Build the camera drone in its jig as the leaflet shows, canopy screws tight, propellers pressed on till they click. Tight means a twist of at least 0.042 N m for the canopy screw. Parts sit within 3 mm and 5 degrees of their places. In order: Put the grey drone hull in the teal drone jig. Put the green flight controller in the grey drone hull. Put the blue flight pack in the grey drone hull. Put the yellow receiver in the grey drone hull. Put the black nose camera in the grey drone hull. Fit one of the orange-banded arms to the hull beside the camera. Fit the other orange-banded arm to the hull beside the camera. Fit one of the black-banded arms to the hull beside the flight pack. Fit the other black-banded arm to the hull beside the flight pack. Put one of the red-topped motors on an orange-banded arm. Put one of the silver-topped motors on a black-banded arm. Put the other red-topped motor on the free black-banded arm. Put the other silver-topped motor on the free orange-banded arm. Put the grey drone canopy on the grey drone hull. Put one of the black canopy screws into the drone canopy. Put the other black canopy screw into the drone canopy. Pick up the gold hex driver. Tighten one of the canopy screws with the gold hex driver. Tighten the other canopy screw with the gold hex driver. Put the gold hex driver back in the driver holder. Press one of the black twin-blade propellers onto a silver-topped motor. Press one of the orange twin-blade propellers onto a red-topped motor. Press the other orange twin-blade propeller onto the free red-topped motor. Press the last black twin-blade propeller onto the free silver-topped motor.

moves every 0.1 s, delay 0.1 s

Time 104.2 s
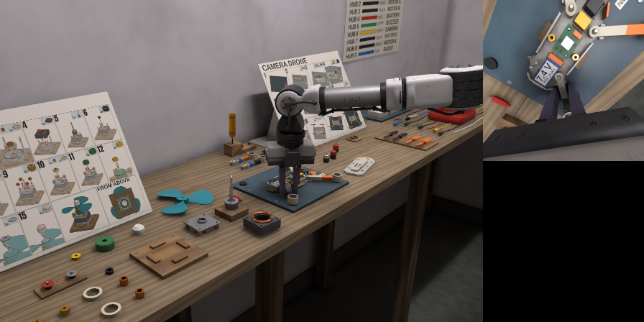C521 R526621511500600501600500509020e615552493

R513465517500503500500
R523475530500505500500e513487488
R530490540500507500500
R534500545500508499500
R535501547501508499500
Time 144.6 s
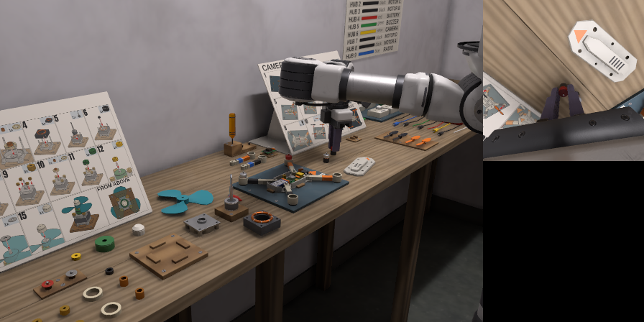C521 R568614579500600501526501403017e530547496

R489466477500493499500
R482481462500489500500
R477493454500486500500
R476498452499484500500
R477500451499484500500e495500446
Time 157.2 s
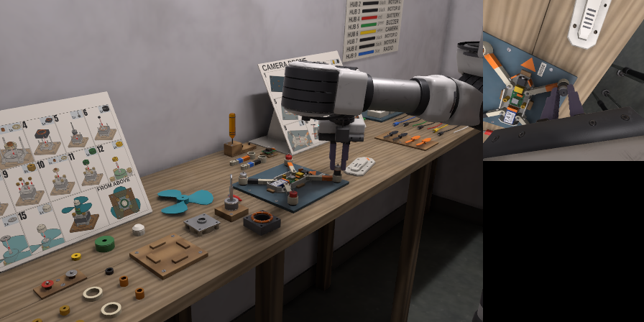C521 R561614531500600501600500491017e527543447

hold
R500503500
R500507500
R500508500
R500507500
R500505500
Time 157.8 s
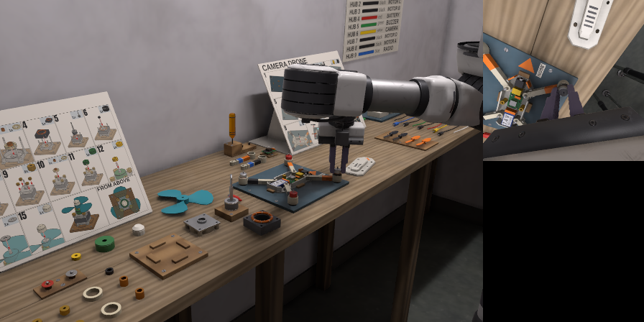C521 R561616531500600501600500491017e527544447

hold
hold
R500501500499500500510
R500501500499500500509
hold
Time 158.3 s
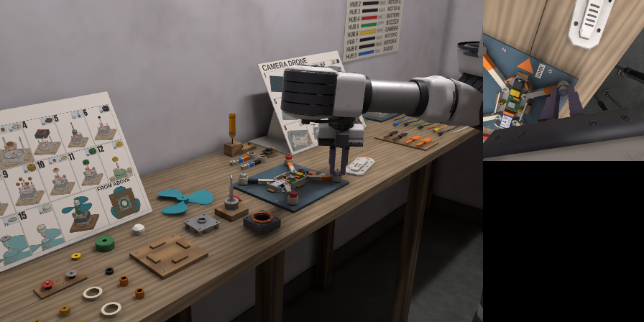C521 R561617531500600501600500491017e527544447

hold
hold
hold
hold
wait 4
R500493500
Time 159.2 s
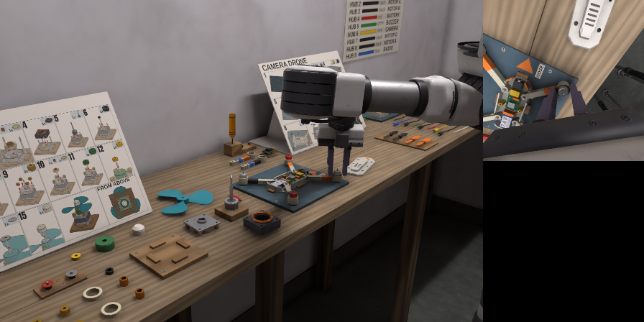C521 R561618531500600500600500491026e527544448

R501485501
R507478509500504500500
R515477520500509500504
R523485532500514500500
R529495539500517500507
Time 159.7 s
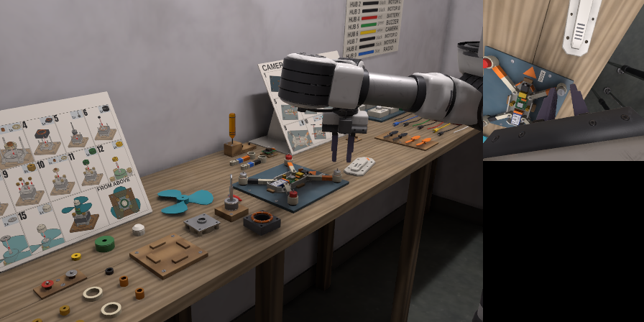C521 R565609536500600501598500482026e527540452

R531500542500518500500
R531501542500518500503
R530506539500517500500
R526511535501516500500
R517515523501510500500
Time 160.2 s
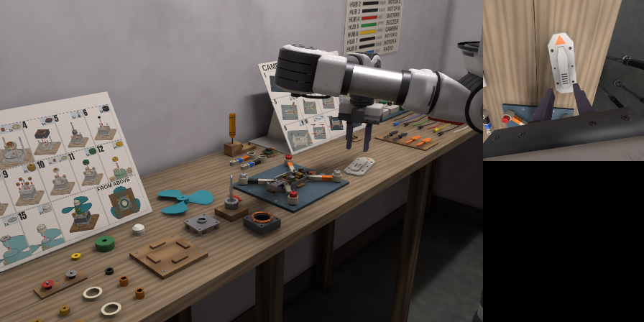C521 R581610557500600500588500453036e527540482

R508515510501505500500
R502510502
R500504500
hold
hold
hold
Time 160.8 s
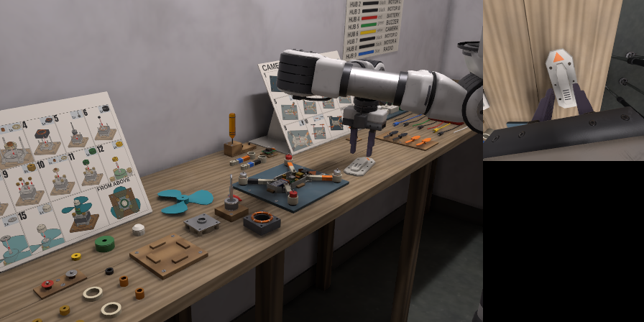C521 R584615561500600501585501447036e528544490

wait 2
R501505500
R501510500
R501514500
R501515500e499512501
R501514499
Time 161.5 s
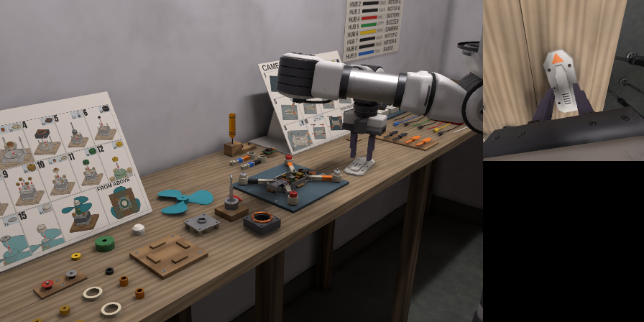C521 R584619561500600501585501447036e528545491

R500511499
R499506500
hold
R500500500
R500500500500500500482
hold
R500500500
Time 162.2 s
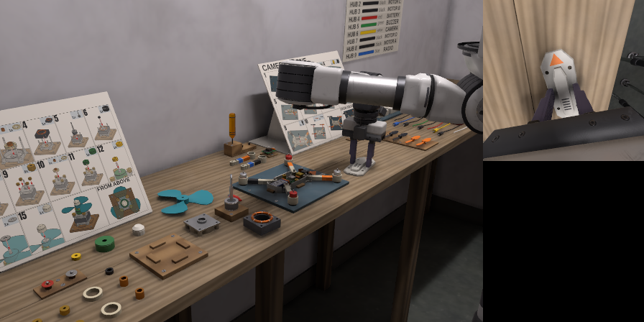C521 R584623561500600501585501447036e528549491

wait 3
R500500500500500500495
hold
hold
R500491500
R499481500
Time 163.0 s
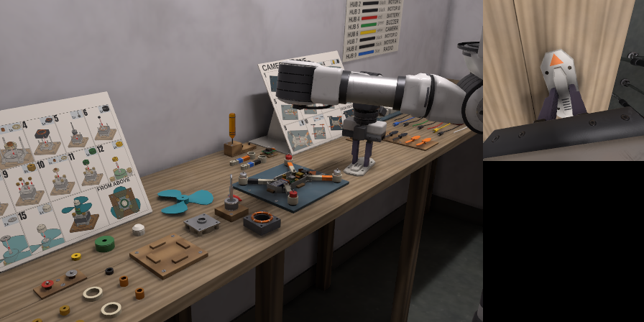C521 R584622561500600501585501447023e528548491

R496466498
R490459493499501499500
R475467485499503499500
R460483476500505500500
R452495472500506500500
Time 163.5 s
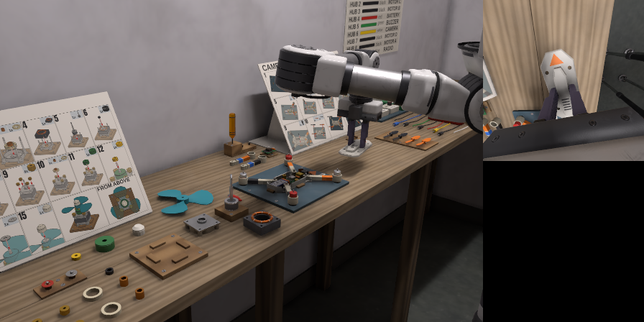C521 R575607556500600501582501443023e526541478

R451499470499506500500
R452500471499505500500
R451500471500505500500
R451500471500506500500
R451500471500506501500e506506458
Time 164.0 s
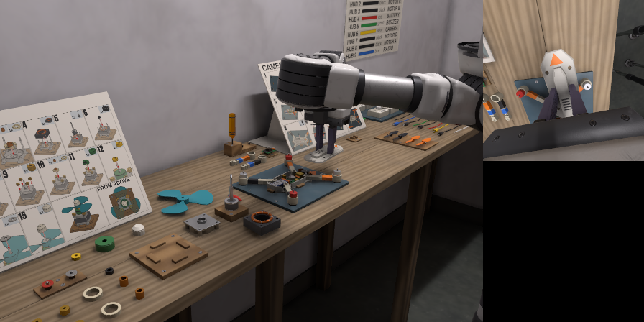C521 R549606540501600501576500435023e527542452

R453502472500505501500
R456505474500505500500
R469510481499504500500
R483513489
R494509496
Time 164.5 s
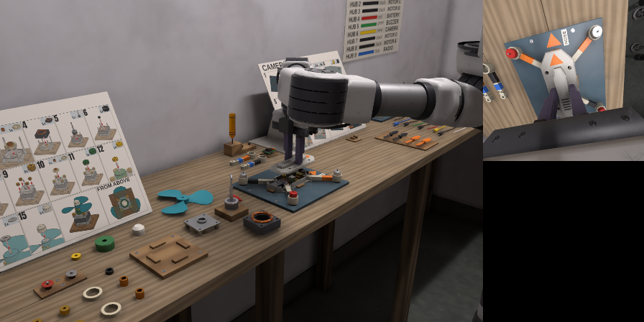C521 R531610529500600500571500430023e529545438

R498503499
hold
hold
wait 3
R499502500
R499504500
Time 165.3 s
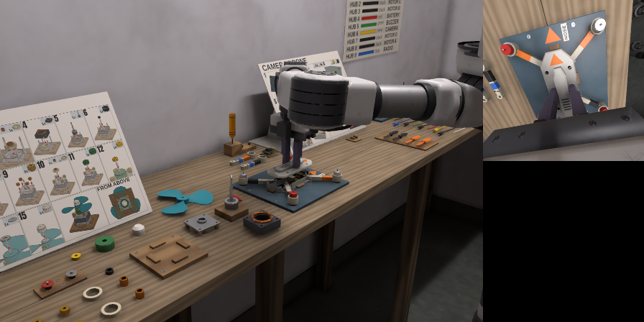C521 R530611529500600500571500430023e529546438

R500508501
R500510501
R500509500
R500506500
R500504500
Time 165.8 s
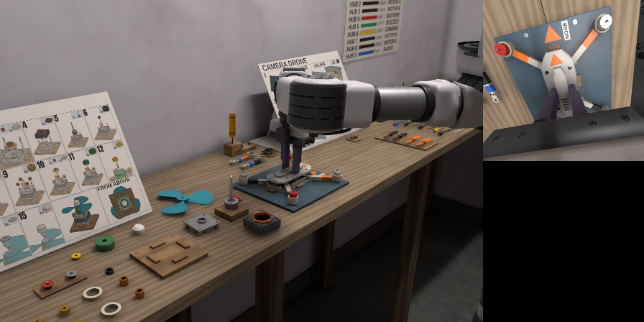C521 R530615529500600500571500430023e529547438

R500503500
R500502500
R500502500
hold
R500501500
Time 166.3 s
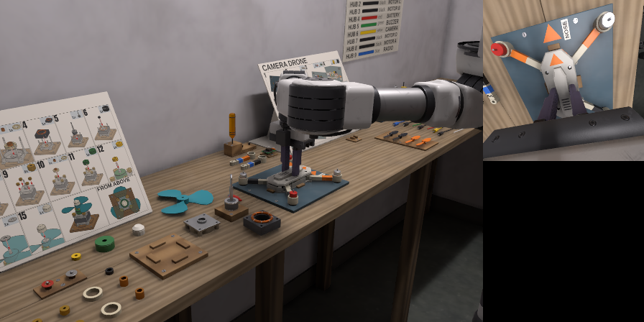C521 R530616529500600500571500430023e529548439

hold
hold
R500501500
R500502500501500500510
R500502500501500500509
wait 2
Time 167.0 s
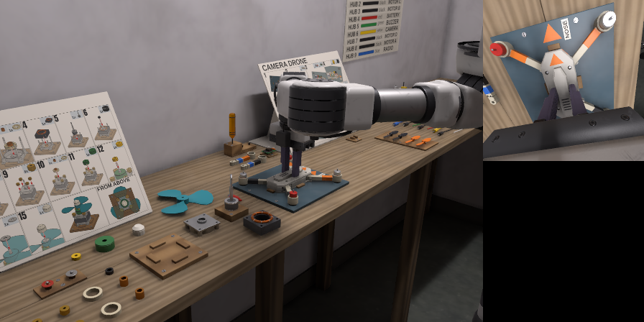C521 R530617529500600501571501430028e529549438

hold
R500501500
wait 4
R500492500
R499484502500498500500
R496479509499488500500
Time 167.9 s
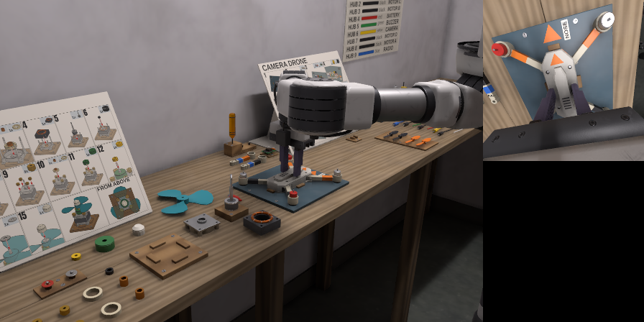C521 R530615529500600501571501430032e529548438

R492481517499477500497
R490488525499467499500
R488496528499462499500
R488499529499461499500
R488500529500461499494
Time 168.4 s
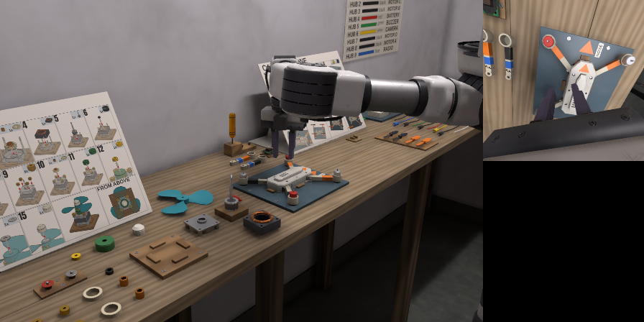C521 R525608540502600499596498473029e527544448

R488500529500461498500
R487500530500460498500
R487500530501460499500
R487500530501460500497
R488500530501461499500e500503523
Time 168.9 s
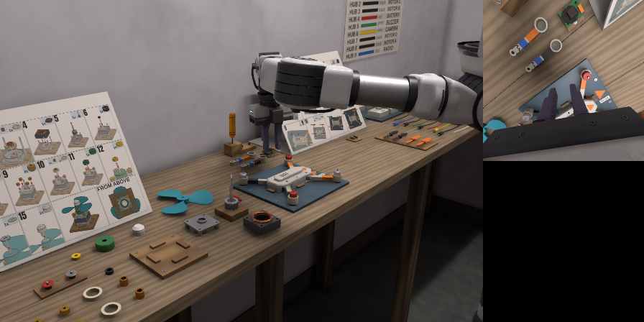C521 R519608555505600502590495543022e525543463

R488500530502461499500e500505524
R487501530502460499500
R486500530502460500497
R487500530502461500500
R487499530502461500500
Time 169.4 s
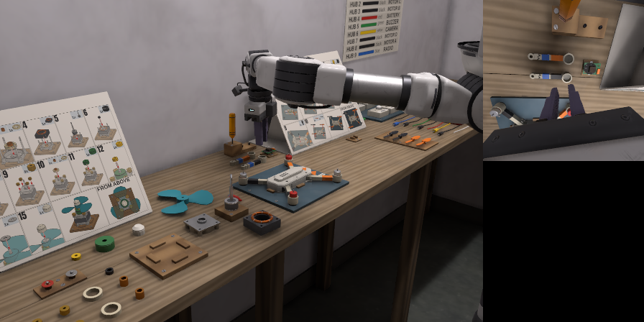C521 R512609571504600508540491591019e526545476

R486499530502460500500
R486500529502460501496
R486500529502460501500
R486501530502460501500
R486504529502461502500
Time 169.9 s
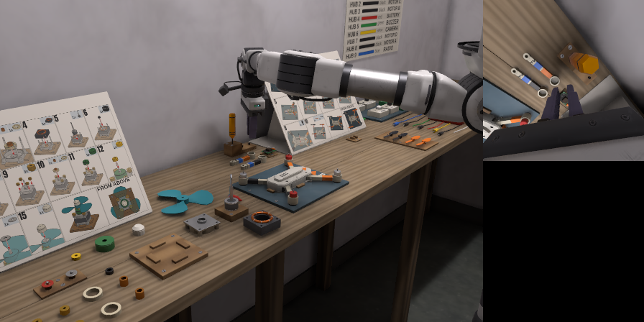C521 R505608586497599512471488595015e528544490

R487508527502463502500
R490513520502473501500
R494516511501484501500
R497511504500493501500
hold
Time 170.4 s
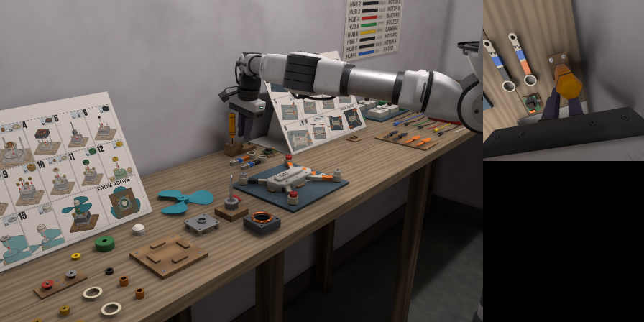C521 R500614597490599510430486570015e533547504

hold
hold
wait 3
R499505501
R498509503
R498513503
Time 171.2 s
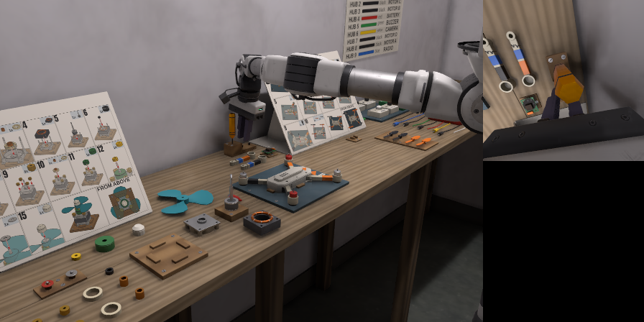C521 R500616597490599510430486569015e534548505

R499514502
R500513500
R500510500
R500505500
hold
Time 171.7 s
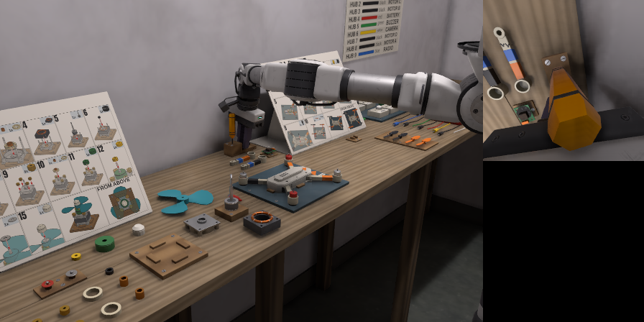C521 R499621598490599510430486570016e534551506

R500502500500500500485
hold
hold
hold
R500501501
hold
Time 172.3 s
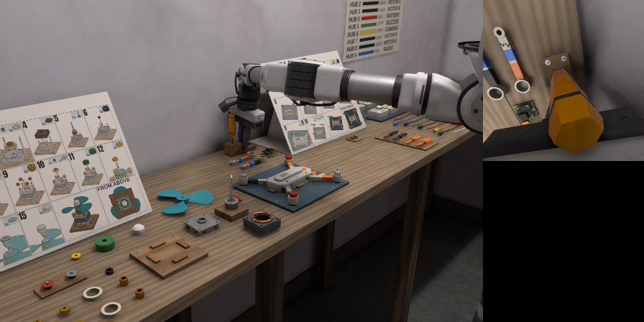C521 R500621597490599510430486570006e534551506

hold
hold
R500493500
R500484500
R501468496500502500500
R505460490500506499500
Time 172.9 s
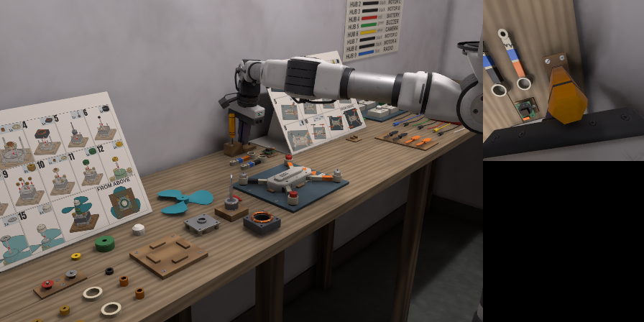C521 R500617598490599510430485570006e534550506

R512468475500516499500
R519484461499525499500
R523495452498529499500
R525498451498530499500
R525500450498531499500
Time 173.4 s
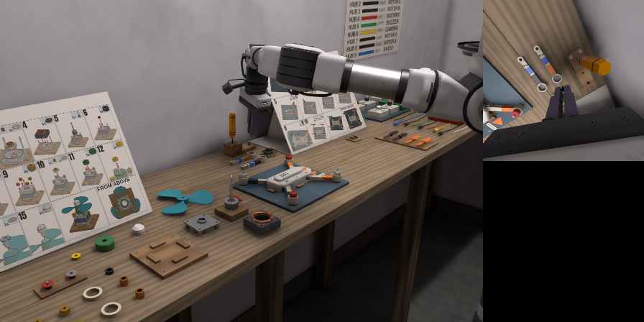C521 R508606581494599512459486590006e528541487

R524501450498532499500
R524501450498532499500e498501450
R525501450498531499500e500503452
R525501450498531499500
R524500450498531499500
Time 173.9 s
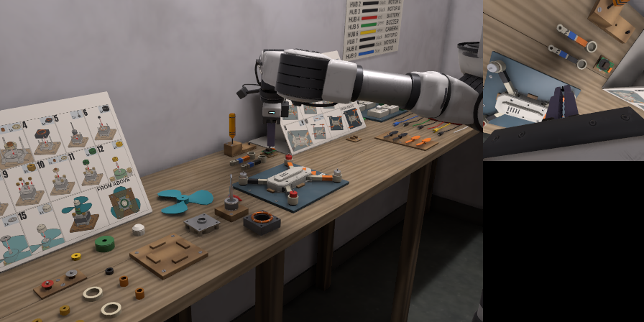C521 R520606555500599511513489598006e526540461

R524501449498531499500
R524501450499531500500
R523507453499530500500
R520513459499526500500
R513517473499517499500
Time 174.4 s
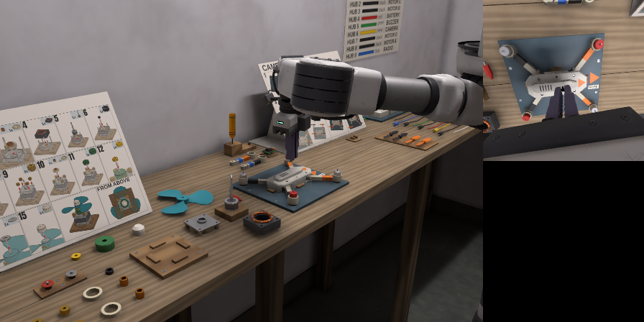C521 R533608528504600507565492575006e532541433

R506517488499508499500
R502512497
hold
hold
hold
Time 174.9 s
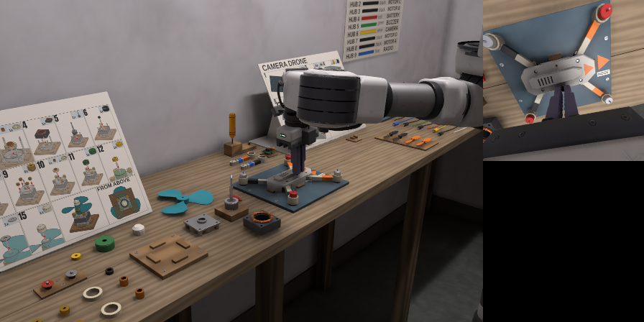C521 R535613525506600506570492570006e532543431

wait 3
R499500500501500500500
R499501500
R500502500501500500500
R500502500501500500500
R500502500
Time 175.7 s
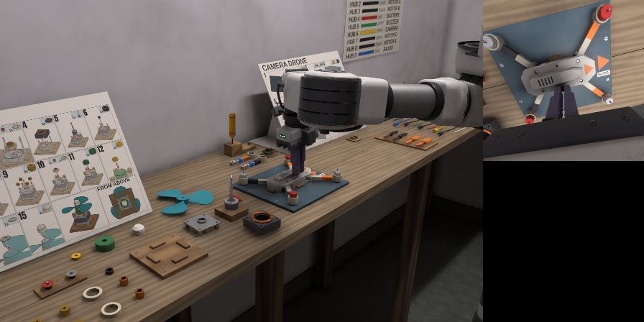C521 R534614525506600507570491570006e533543431

R500503500
R500503500
R500503500
hold
hold
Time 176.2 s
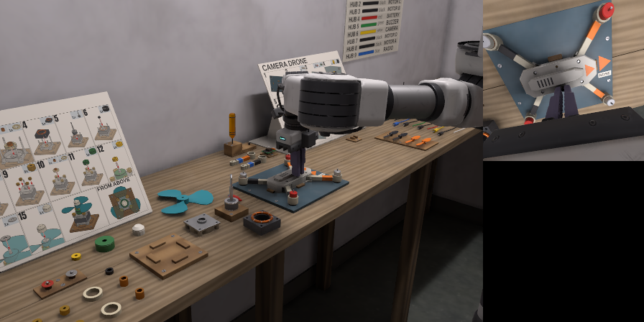C521 R534615525506600508570490570006e533544430

hold
R500502500
R500503500
R500504500
R500504500500500500510
R500502500500500500508
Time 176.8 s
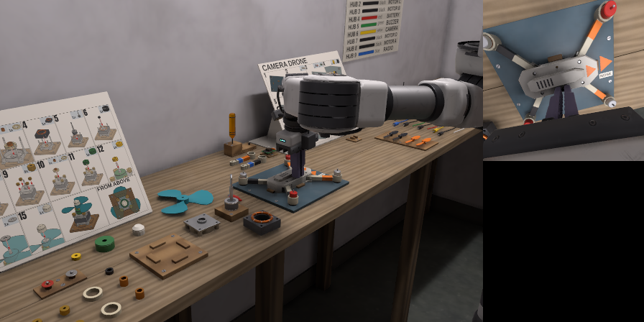C521 R534616525506600508570490570006e532545430

hold
hold
hold
hold
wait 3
R500493500
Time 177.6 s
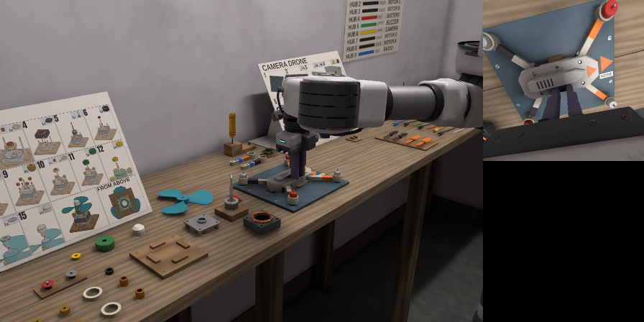C521 R534616525506600508570490570014e532545430

R499485502500501500500
R495480511499510500500
R491481522498521501500e490497528
R487488533498530502500e487499539
R485496538498535502500e487500546
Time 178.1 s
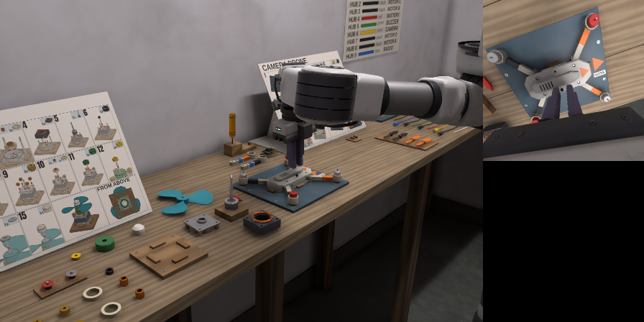C521 R532609531506600505583492555014e529543440

R483500540497538503500e488503551
R483500541497538504500e491504550
R483500541498538504500e495501545
R482500541499538504500
R482500541500538504500
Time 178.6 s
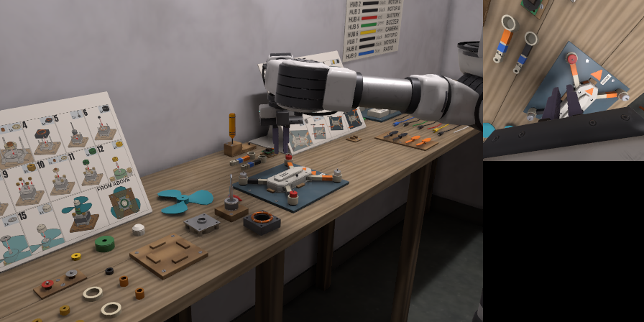C521 R523608552501600498600499491014e525543465

R482500542501538504500
R483500542501538504500
R482500542502538505500
R483500543502538504500
R482500543503538504500
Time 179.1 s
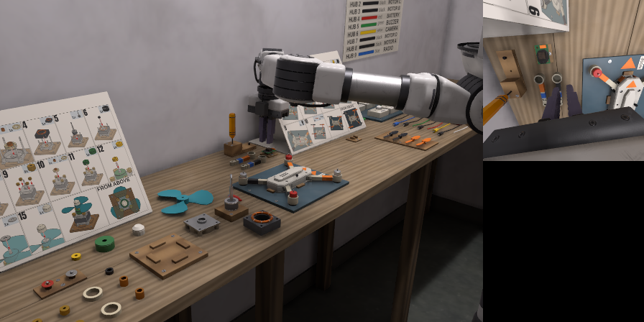C521 R515608571494600500576505436014e526545481

R483500543503538504500
R483501543504538503500
R485505542504537502500
R486509539504535502500
R490513527503524502500
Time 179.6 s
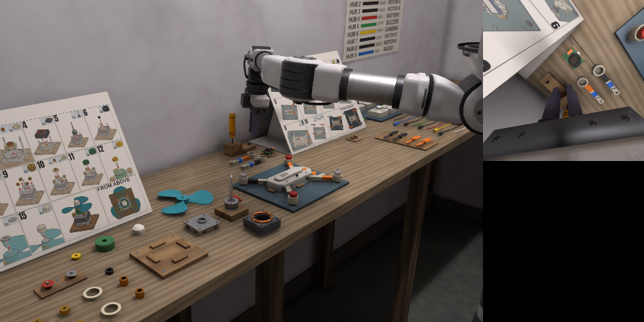C521 R507609594492599510519511402014e531549499

R494515514502512501500
R497511505501504501500
hold
hold
R500499499501500500500
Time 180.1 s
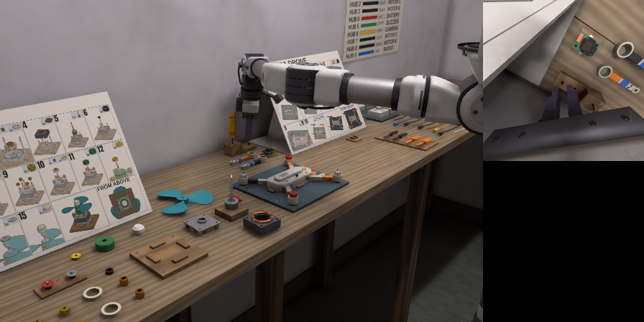C521 R504614601493599514495514401014e534553506

hold
hold
hold
R500504502
R499509503
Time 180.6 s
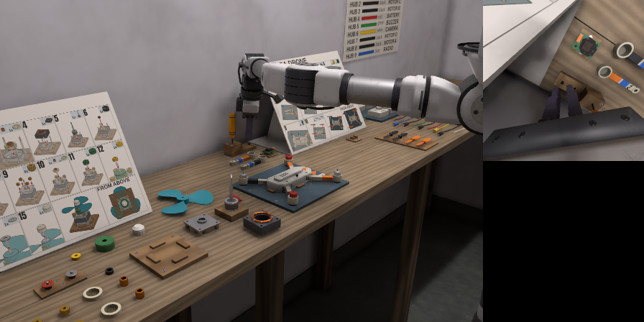C521 R504614601493599515495515401014e534553505

R499513503
R500514502
R500513501
R500510500
R499505500
